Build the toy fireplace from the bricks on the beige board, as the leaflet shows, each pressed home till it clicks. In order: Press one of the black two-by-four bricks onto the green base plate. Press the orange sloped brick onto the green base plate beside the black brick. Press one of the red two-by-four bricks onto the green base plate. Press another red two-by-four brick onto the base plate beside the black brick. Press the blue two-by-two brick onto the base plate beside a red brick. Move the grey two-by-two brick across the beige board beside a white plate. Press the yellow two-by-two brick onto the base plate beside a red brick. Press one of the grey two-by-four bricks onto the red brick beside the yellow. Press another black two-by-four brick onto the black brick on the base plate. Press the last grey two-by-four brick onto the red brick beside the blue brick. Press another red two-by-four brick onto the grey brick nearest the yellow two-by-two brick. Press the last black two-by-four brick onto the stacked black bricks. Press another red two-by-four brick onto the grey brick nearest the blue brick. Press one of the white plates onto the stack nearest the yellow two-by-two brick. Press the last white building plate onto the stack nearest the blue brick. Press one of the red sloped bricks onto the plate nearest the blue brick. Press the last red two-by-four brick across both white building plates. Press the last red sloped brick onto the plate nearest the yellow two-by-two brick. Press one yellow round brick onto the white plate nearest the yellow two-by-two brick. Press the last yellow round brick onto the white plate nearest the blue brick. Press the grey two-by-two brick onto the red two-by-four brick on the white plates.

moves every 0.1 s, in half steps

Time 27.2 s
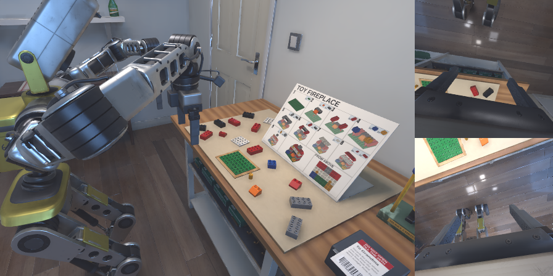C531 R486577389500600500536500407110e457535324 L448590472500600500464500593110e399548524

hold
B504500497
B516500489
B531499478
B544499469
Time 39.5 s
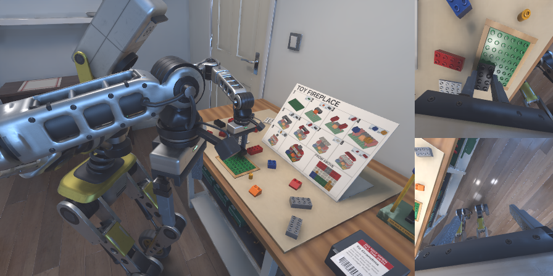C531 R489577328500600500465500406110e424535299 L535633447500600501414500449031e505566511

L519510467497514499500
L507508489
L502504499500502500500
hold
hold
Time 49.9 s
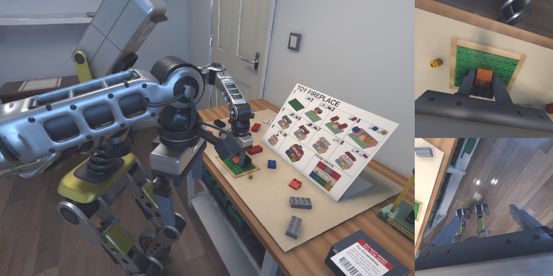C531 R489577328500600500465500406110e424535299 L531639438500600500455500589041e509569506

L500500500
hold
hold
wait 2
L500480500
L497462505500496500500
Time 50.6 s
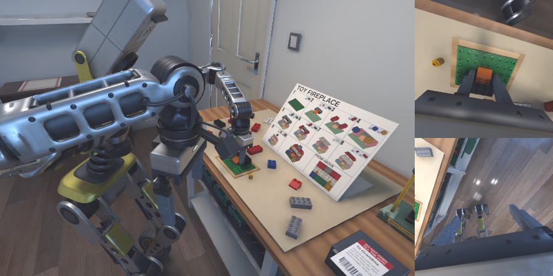C531 R489577328500600500465500406110e424535299 L531636439501600500455500589041e509568506

L483456526500472500500
L469462552500442500500
L456476573501418502500
L449488584501406502539
L447498589500400500500
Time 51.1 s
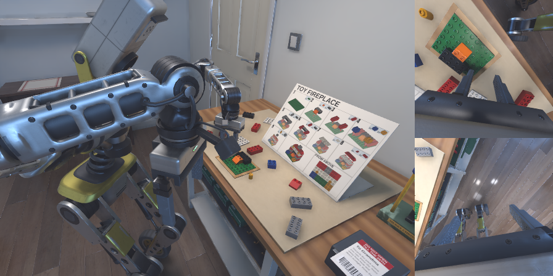C531 R489577328500600500465500406110e424535299 L521629455500600500410500544061e497568520

L445502589500400500500
L445504589500400500500
L447506589501400502500
L447506589501400502500
L448508586500402500500e376524532
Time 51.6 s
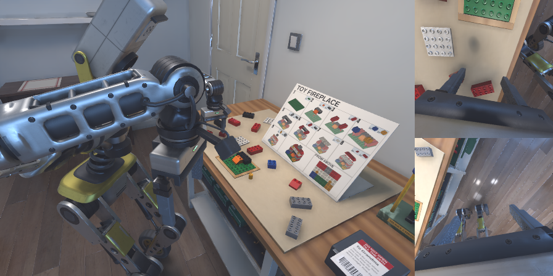C531 R489577328500600500465500406110e424535299 L506630479500600500412500453080e468573537

L452510579500412500500e384524519
L462510563501428502500e401518513
L476510537501458502500
L492508513
L501506502
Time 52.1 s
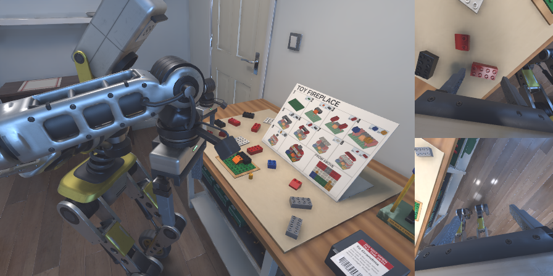C531 R489577328500600500465500406110e424535299 L499633491500600499440500420080e447577540

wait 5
L499500498
hold
hold
L500500500500498500500
hold
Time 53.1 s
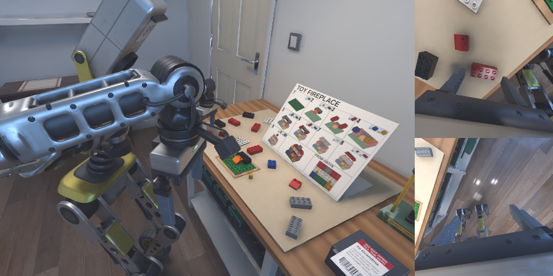C531 R489577328500600500465500406110e424535299 L500633490500600500440500420080e447577540

L500504500
L498524501
L498542501
L498536501502502499500
L500518500
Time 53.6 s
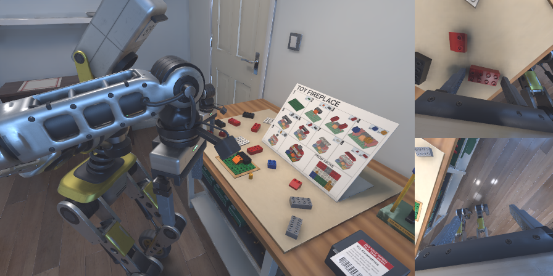C531 R489577328500600500465500406110e424535299 L499640490500600500440500420080e448575540

L502504499500500500500
hold
L500500500
L500500500500500500470
hold
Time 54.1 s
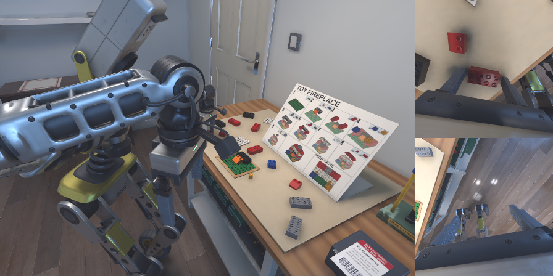C531 R489577328500600500465500406110e424535299 L499640490500600500440500420066e448575540

hold
hold
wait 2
L500482500
L501466497500502500500
L516462478500508500500
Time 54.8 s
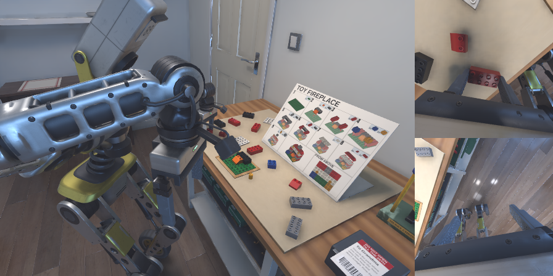C531 R489577328500600500465500406110e424535299 L499637490500600500439500421063e448575540

L534466455500514500500
L554474432500522500500
L563482416500528500500
L567488409500530500500
L569492408499528498500e624474441
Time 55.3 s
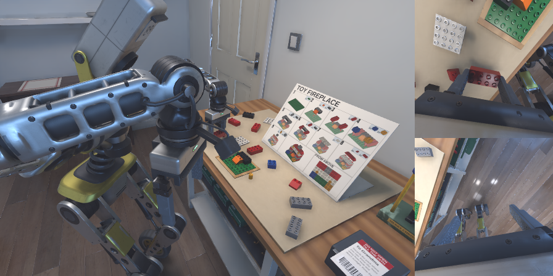C531 R489577328500600500465500406110e424535299 L513630472499600501424500435063e477571534

L567496409499528498500e609470433
L565500414497528499500
L553502430497524499500
L536506450500518500500
L519506475
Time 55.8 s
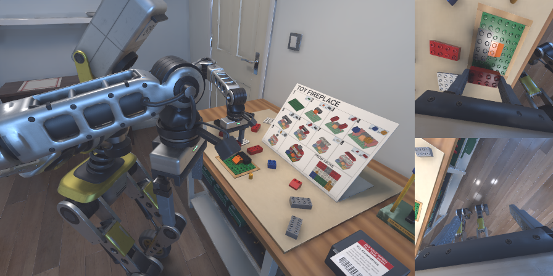C531 R489577328500600500465500406110e424535299 L528630452500600500411500454063e500566517

L508506491
L500504500
hold
hold
hold
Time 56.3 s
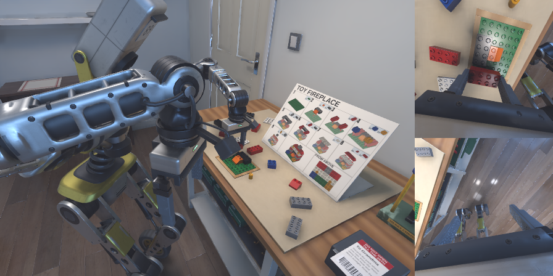C531 R489577328500600500465500406110e424535299 L529631451500600500411500455063e501566516

L501518502
L499534503
L499534498
L500522494
L506514498
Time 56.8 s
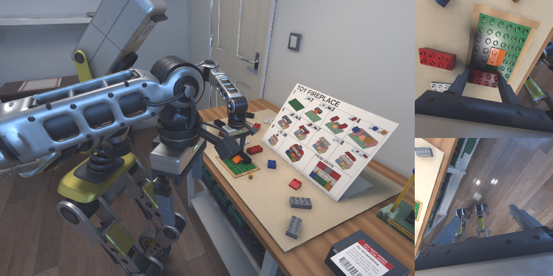C531 R489577328500600500465500406110e424535299 L529638450500600500411500455063e502568515

L510508505
L501504504
L493504498499500498500
L496512499
L499520503
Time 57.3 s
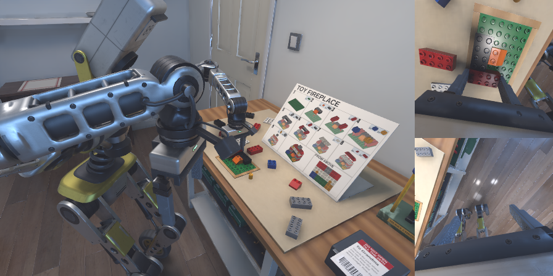C531 R489577328500600500465500406110e424535299 L529638450501600500411501455063e502568516

hold
hold
hold
L501518502
L501520502
hold
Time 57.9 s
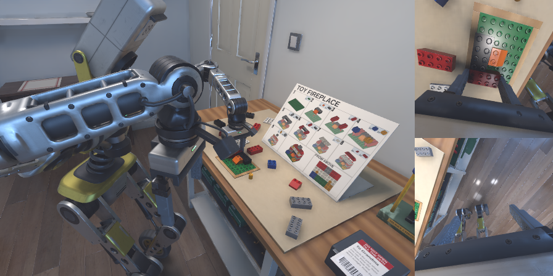C531 R488577328500600500465500406110e424535299 L529639450501600500411500455063e502569516

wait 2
L499510503
L499502503501500502510
hold
L500500500
hold
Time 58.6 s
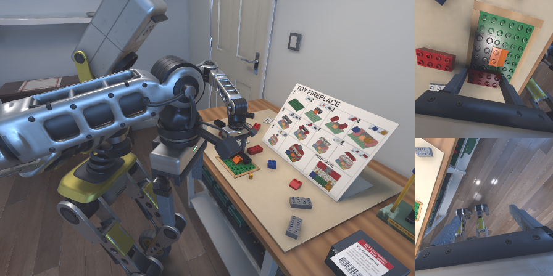C531 R489577328500600500465500406110e424535299 L529639451500600500411500455073e502569516

hold
hold
L500480500
L502462506500498500500
L510456530500492500500
L517462560500484500500
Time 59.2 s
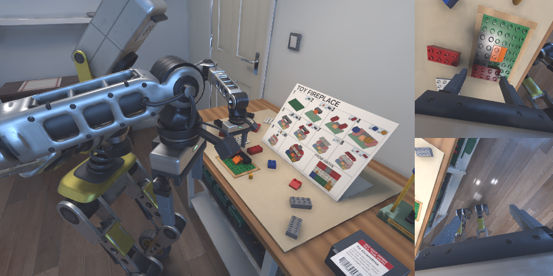C531 R489577328500600500465500406110e424535299 L529634452500600500411500454073e499568518

L530472591500476500500
L540482609500472500507
L548490617500470500500
L556496614500468500500
L563502610502468499500
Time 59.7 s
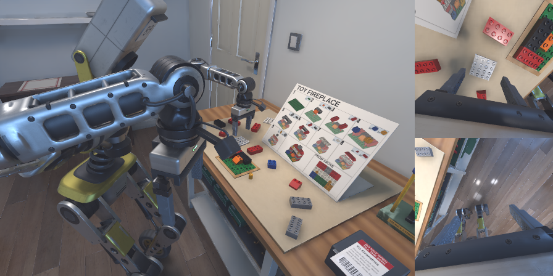C531 R489577328500600500465500406110e424535299 L541628481500600499427499432080e486569529

L568504606502468499500e497496499
L573508602502468499500e511492490
L577510595502470499500
L568516575502476499500
L553520552502482499500
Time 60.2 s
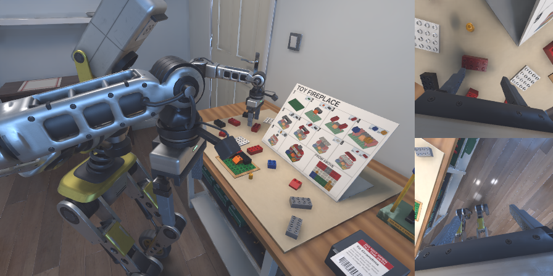C531 R489577328500600500465500406110e424535299 L560630507499600499448499414080e490568526

L530518526501490497500
L511512507
L502506499
hold
hold
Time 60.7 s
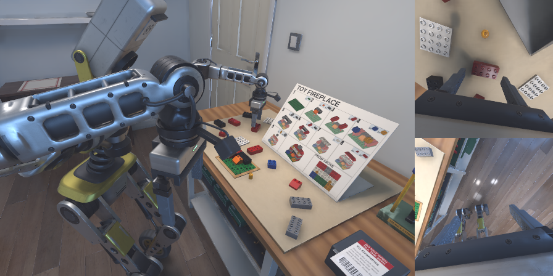C531 R489577328500600500465500406110e424535299 L563633511500600500452500412080e493569524

hold
L503524495
L504544492500502500500
L504538494
L502518499
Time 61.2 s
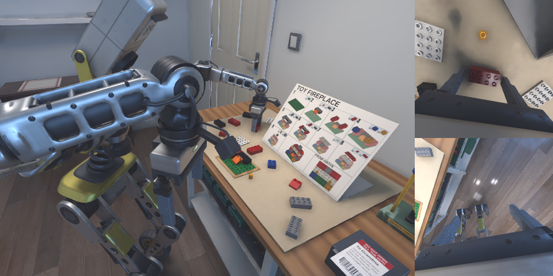C531 R489577328500600500465500406110e424535299 L564640510500600500451500413080e494570523

L500506500
hold
hold
L499500498500500500470
hold
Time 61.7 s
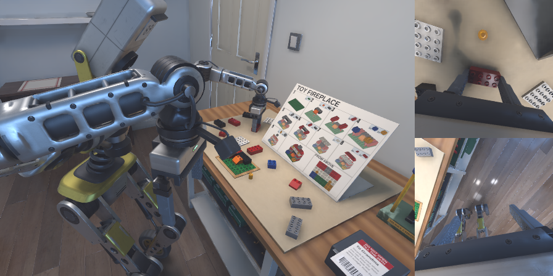C531 R489577328500600500465500406110e424535299 L564640509500600500451500413063e494571523

hold
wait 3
L500482500
L497462499500502500500
L484440484500504500500
L470430466501508502500
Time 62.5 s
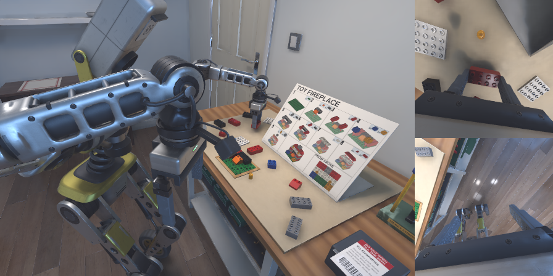C531 R489577328500600500465500406110e424535299 L563633508500600500450500413063e492569524

L447438435501516502500
L428456408501522502500
L424474390500526500500
L431490379498528501500e504490494
L442504372499528503500
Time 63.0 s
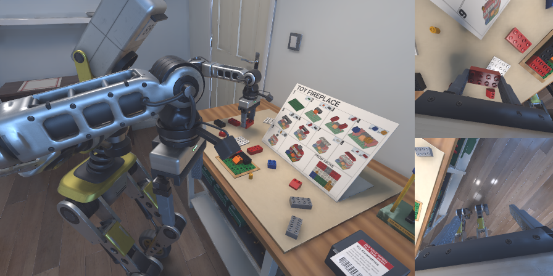C531 R489577328500600500465500406110e424535299 L546622484501600501434501425063e488567527

L455510367499528503500
L468516363499528503500
L480518361498528501500e571482428
L491522362498528501500e576484410
L501524367498526501500
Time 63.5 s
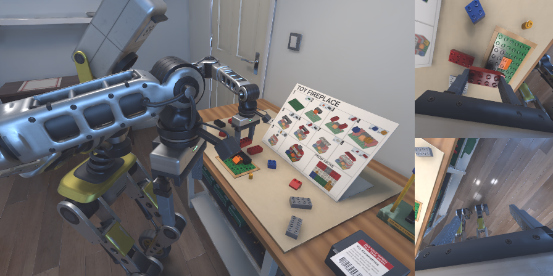C531 R489577328500600500465500406110e424535299 L538626451500600500418500443063e505564511

L508524390498520501500
L511520418499514498500
L509514455499508498500
L503510484
hold
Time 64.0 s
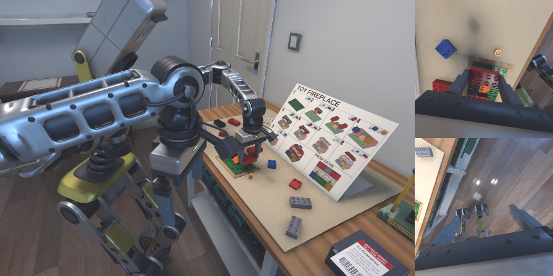C531 R489577328500600500465500406110e424535299 L540631429500600500411500455063e514564496

L501502502
hold
hold
L500518500
L499534498500502500500
L496534499
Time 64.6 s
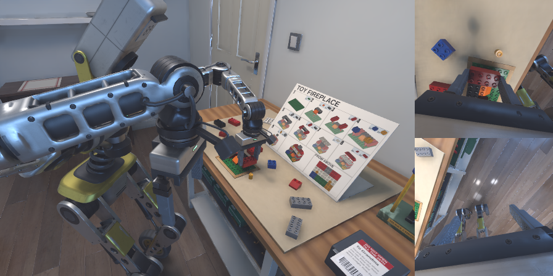C531 R489577328500600500465500406110e424535299 L540635429500600500411500455063e515566495

L495524504
L502514506
L509508503
L502504499
L492504496
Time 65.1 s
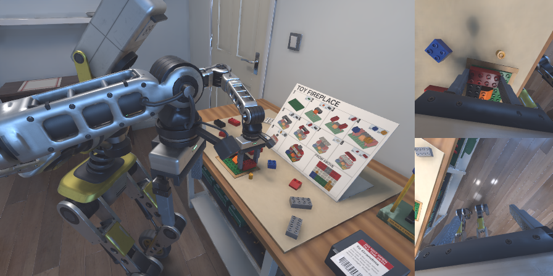C531 R489577328500600500465500406110e424535299 L540638429500600500410500455063e515568495

L495512497
L500520500
hold
L502520499
hold
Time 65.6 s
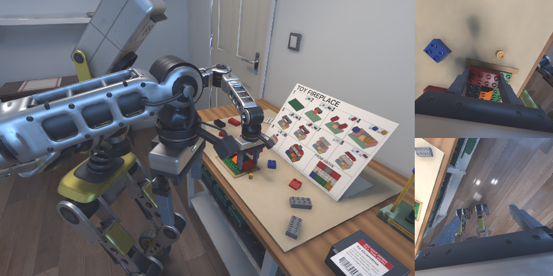C531 R488577328500600500465500406110e424535299 L540638429500600500410500456063e515568495

hold
L500520500
hold
L500520500
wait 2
L500510500
L500502500501502502510
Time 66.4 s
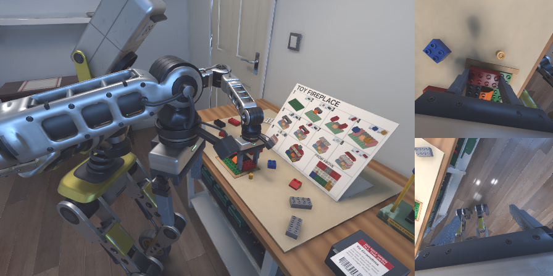C531 R488577328500600500465500406110e424535299 L540639429501600500410501456063e515568495

L500500500
L500500500
hold
hold
hold
L500480500
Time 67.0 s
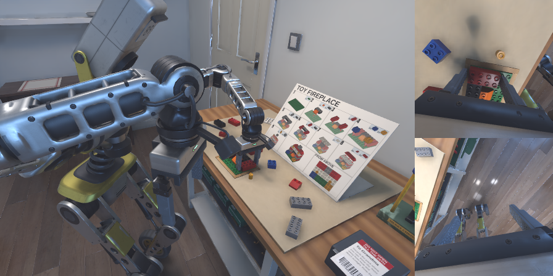C531 R489577328500600500465500406110e424535299 L540639429500600500410500456073e515568495

L504462501500502500500
L529458505500520500500
L556466511500542500500
L583480515498564501500
L598494517500576500475e511496469
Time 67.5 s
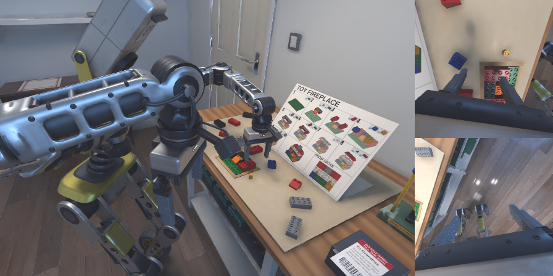C531 R489577328500600500465500406110e424535299 L551630431500600500401500483073e515566494

L587508516500568500500e514504464
L564514511499550498500
L536516507499528498500
L513512502
L502506499
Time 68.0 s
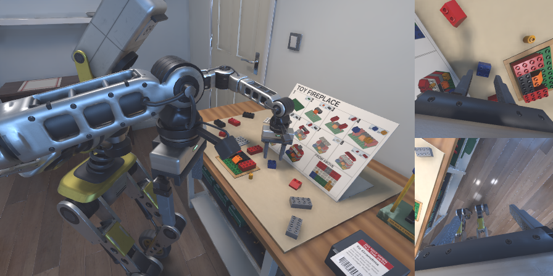C531 R489577328500600500465500406110e424535299 L565632434499600500402500522048e517567487

hold
hold
hold
L499524498500498500500
L500544494500496500500
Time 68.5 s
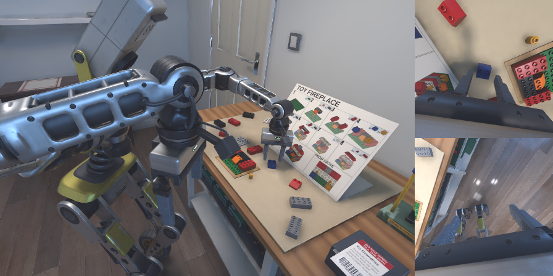C531 R489577328500600500465500406110e424535299 L565636434500600500402500521048e518568487

L501540496
L501518497
L500506500
hold
L500500500
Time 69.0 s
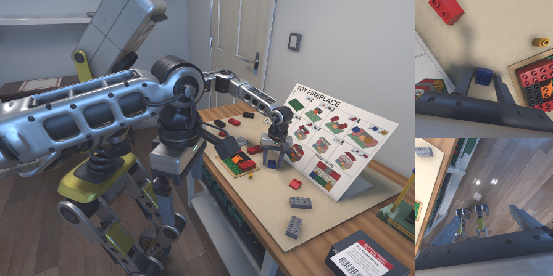C531 R489577328500600500465500406110e424535299 L565640433500600500402500520048e518571486

L500500500500500500470
hold
hold
hold
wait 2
L499482498
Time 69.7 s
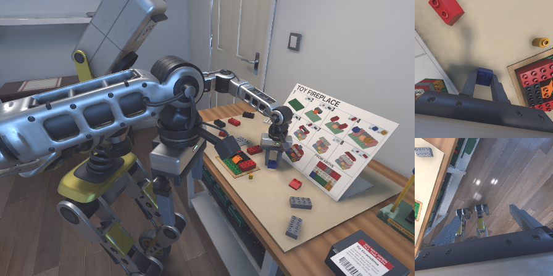C531 R489577328500600500465500406110e424535299 L565640433500600500402500520031e518571486

L496464499502502499500
L478450505502512499500
L456450514501524502500
L427458522499542503500
L403472525500556500500
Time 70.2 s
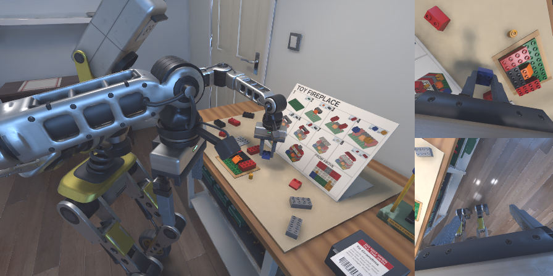C531 R489577328500600500465500406110e424535299 L556629436500600500407500537031e515566494

L390486530500562500500
L386496531501564502500e462492565
L386504531501562504500
L393510526501560502500
L414516521501548502500
